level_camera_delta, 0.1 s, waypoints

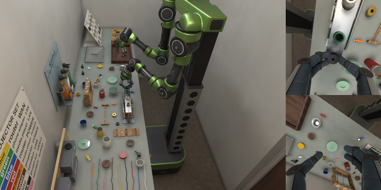R -124 1012 1557, -1 100 0, 67 0 -74, 53, tips 0 -36 145, 12 35 147, -12 35 146. L -55 1138 1273, 6 100 1, -96 6 -26, 17, tips 0 19 144, 12 -15 146, -12 -16 145. Base. Camera 1288, 5 69 72, 100 -7 0

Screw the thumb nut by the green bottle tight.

R500500500500498500499t500500500i500501499m500501500 L500499500501569502486t500475488i500520491m500519492 B500500500
